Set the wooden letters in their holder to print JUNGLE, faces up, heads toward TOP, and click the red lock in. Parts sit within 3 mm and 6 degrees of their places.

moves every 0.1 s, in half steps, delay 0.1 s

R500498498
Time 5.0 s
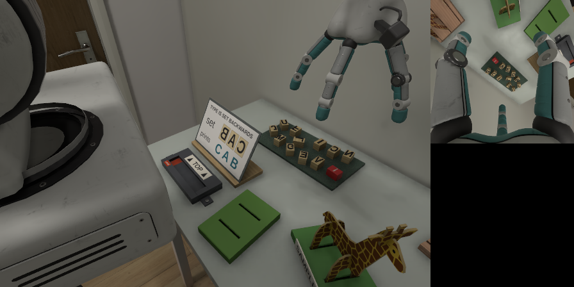C538 R549555354500600500455500589158t500410647i585472647m553573647r447573647l415472647e480428316

Ri502499499l498499499
Ri510497495l490497495
R498498496i519494489l481494489
Ri518494489l482494489
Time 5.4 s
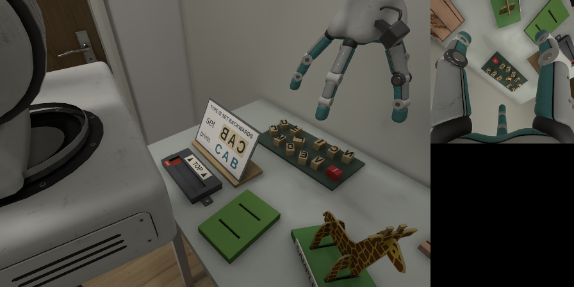C538 R549555354500600500455500589158t500410647i590470644m553573647r447573647l410470644e480428316

Ri516495489l484495489
Ri512496491l488496491
Ri507498494l493498494
Ri504499496l496499496
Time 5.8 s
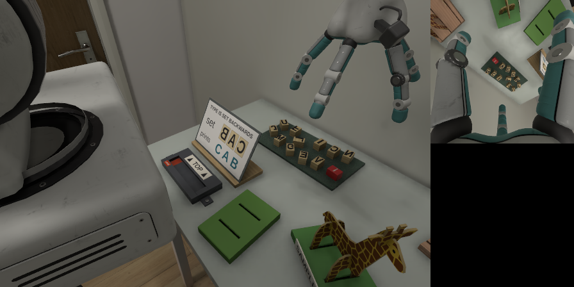C538 R549555354500600500455500589158t500410647i610464631m553573647r447573647l390464631e480428316

hold
R498498500t500504500m498497500r502497500
R495498507t500507500m496494500r504494500
R485500522500510500500t500510500m494492500r506492500
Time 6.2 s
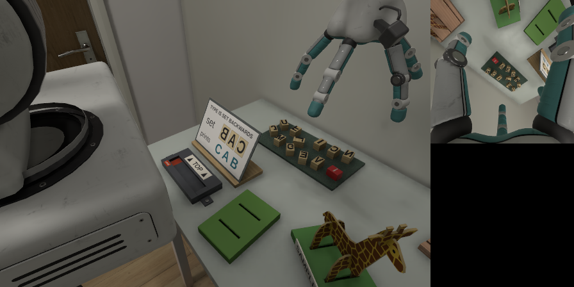C538 R549555355500600500455500589158t500412647i612464629m552571647r448571647l388464629e480428316

R475500539500524500500t500510500m494492500r506492500
R470498550500544500500t500509500m494492500r506492500
R472498548502566500500t500507500m494491500r506491500
R473500544502580500500t500505500m494491500r506491500
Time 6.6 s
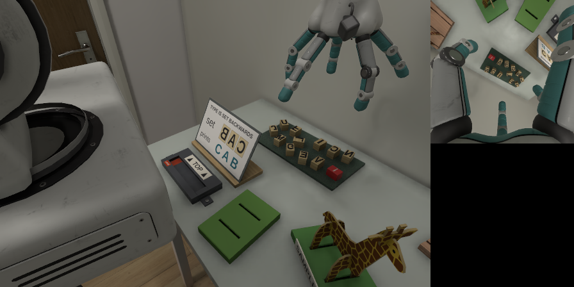C538 R544555364500600499479501598134t500425647i613464629m544561647r456561647l387464629e479429319

R475500543502584500500t500505500m494491500r506491500
R475500543500584500500t500506500m493491500r507491500
R473500544500584500500t500507500m493491500r507491500
R473502544502584500500t500508500m493491500r507491500
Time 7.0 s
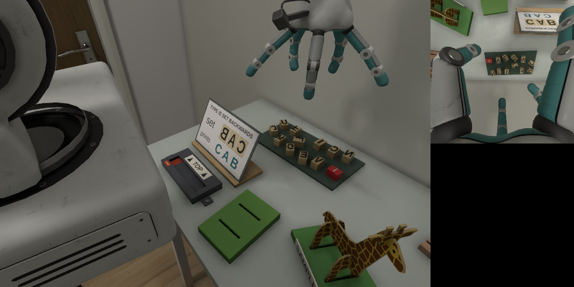C538 R538556374500600499541501591112t500432647i613464629m537550647r463550647l387464629e478429322

R473502542502584500500t500508500m493491500r507491500
R475502541502584502500t500508500m493491500r507491500
R475502543502584502500t500508500m493490500r507490500
R473504544502584500500t500508500m493490500r507490500
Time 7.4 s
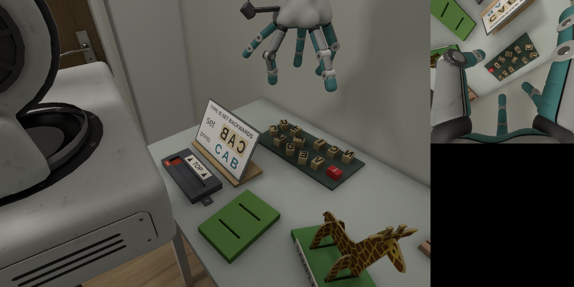C538 R533557384500600500587500549088t500441647i613464629m529540647r471540647l387464629e477430327

R473506542500584500500t500509500m493490500r507490500
R475506541500582500500t500510500m493490500r507490500
R477508539502580500500t500511500m493490500r507490500
R477512539502574500500t500512499m496495499r504495499
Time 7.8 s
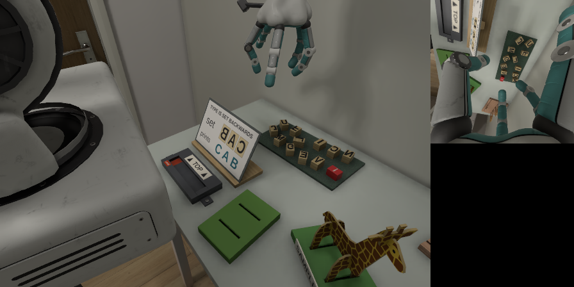C538 R527559394500600499599500488062t500453647i613464629m521528647r479528647l387464629e477432332

R475514539502562500500t500512499m497496499r503496499
R478520533502542500500t500512500
R485522524502520500500t500506500m500499500r500499500
R492518513500506502500t500502499i499500501m497496499r503496499l501500501
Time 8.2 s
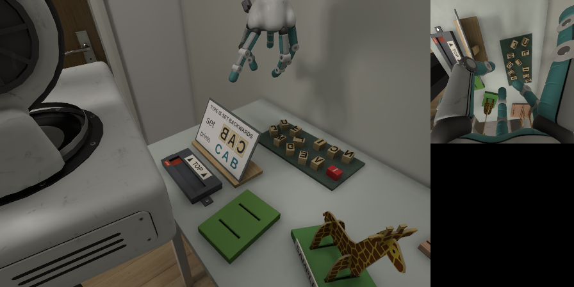C538 R522563403500600500586500450044t500468647i613464629m517523646r483523646l387464629e477435339

R496510502t500501500i501500500m500499500r500499500l499500500
R498504498t500502500m500501500r500501500
Rt500503499i498501502m499499499r501499499l502501502
Rt500501500i499500501m500501500r500501500l501500501
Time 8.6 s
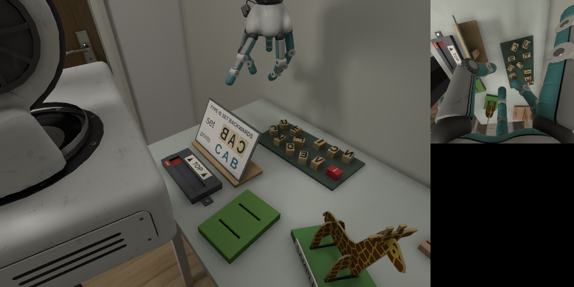C538 R522565404500600500586500449041t500469646i614463628m516522646r484522646l386463628e478436340

Rm501501500r499501500
Rt500502500i499500501m499499500r501499500l501500501
Rt500503499i496501503l504501503
Ri495502504l505502504
R499496494t500500501i502499498m501501501r499501501l498499498
Rt500500501i503499497m501500500r500500501l497499497
Rt500502500i499500501m499498500r501498500l501500501
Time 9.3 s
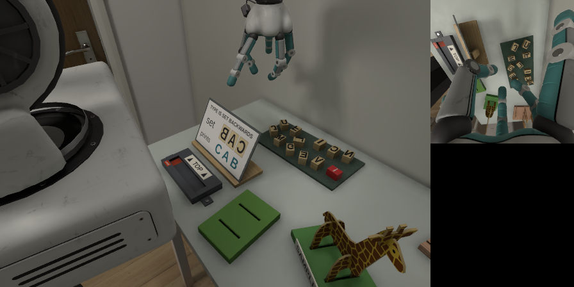C538 R522565404500600500586500449038t500472646i611464631m515521646r485521646l389464631e478436340

R498498496t500500501i501500499m501501500r499501500l499500499
Rt500499500
hold
R502498498 B499500500
R506498499 B497500500
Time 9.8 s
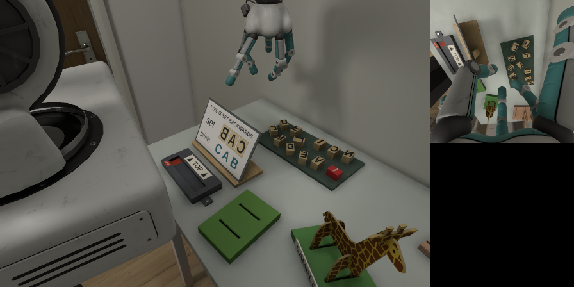C538 R522565404500600500586500449040t500472646i612464630m516522646r484522646l388464630e477436340

R508498499 B495501500
R510496501 B494501500
R514496502 B492502500
R518498502 B490502500
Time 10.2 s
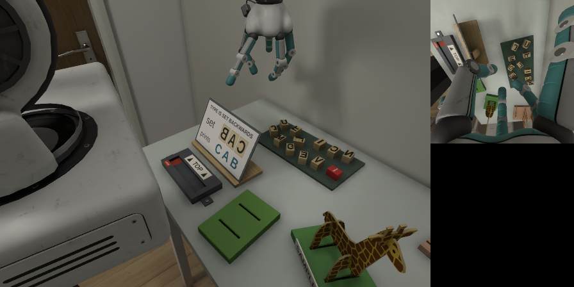C538 R522565404500600500586500449040t500472646i612464630m517522646r483523646l388464630e477437339

R521498504 B489502500
R523498505 B488502500
R525498505 B487502500
R525498505 B486502500
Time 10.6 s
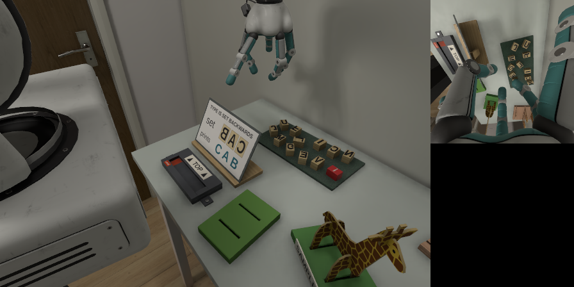C538 R522565404499600500586500449040t500472646i612464630m517522646r483523646l388464630e474439339

R527498505 B485502500
R529498505 B485503500
R529498506 B484503500
R529498508 B484503499
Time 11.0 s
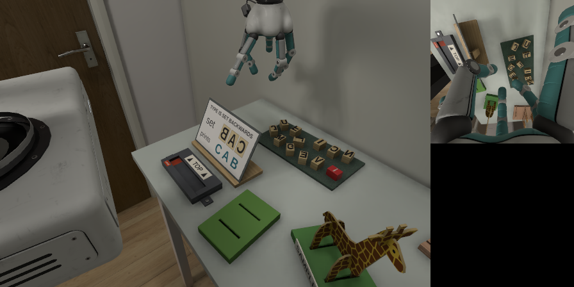C538 R522565404499600500586500449040t500472646i612464630m517522646r483523646l388464630e471441339

R529498506 B484502499
R529496504 B485502500
R529498504 B485502500
R525498507 B486503500
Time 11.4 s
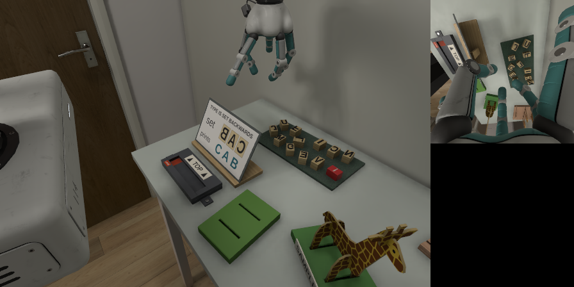C538 R522565403499600500586500449040t500472646i612464630m517522646r483523646l388464630e468444339

R523498505 B487502500
R523498505 B488502500
R520498501 B489502500
R516498502 B490502500
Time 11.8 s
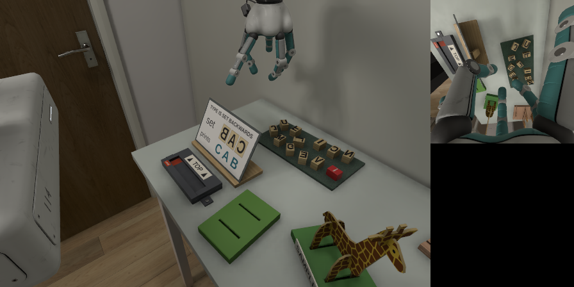C538 R522565403499600500586500449040t500472646i612464630m517523646r483523646l388464630e465448338

R514498502 B492501500
R512498500 B494501500
R508498499 B495501500
R504498500
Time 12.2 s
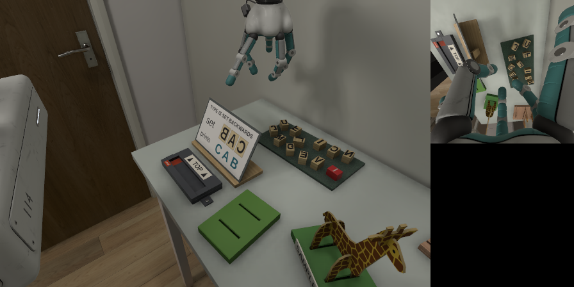C538 R522565403500600500586500449040t500472646i612464630m517522646r483523646l388464630e464449338

hold
hold
hold
hold
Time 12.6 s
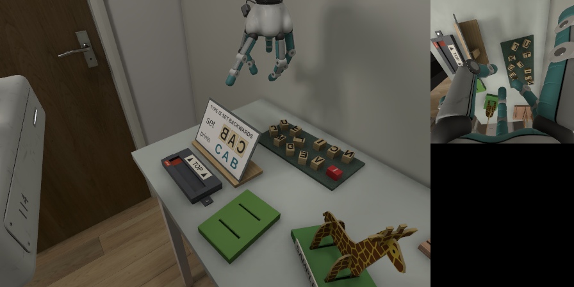C538 R522565403500600500586500449040t500472646i612464630m517522646r483523646l388464630e464450338

hold
R502506500
R505518505500506500500
R510538513500528500500
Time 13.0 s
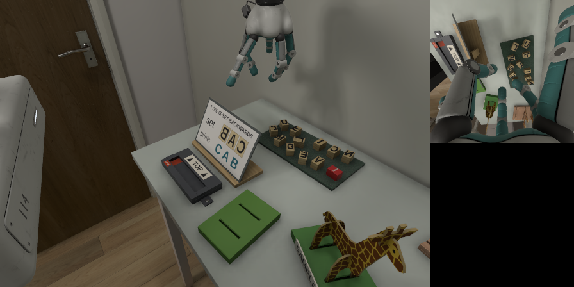C538 R522566404500600500586500449040t500472646i612464630m517522646r483523646l388464630e464450338

R515556520500552500500
R517562522500572500500
R515562520502582500500
R512562517502586498500
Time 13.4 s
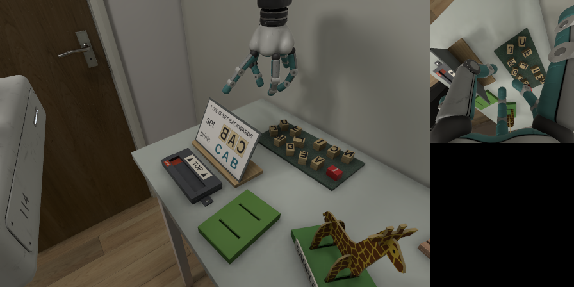C538 R526579409499600500556500417040t500472646i612464630m517523646r483523646l388464630e468459344

R512562515500586498500
R510562513502582500500
R507558511502576500500
R507552507500564500500
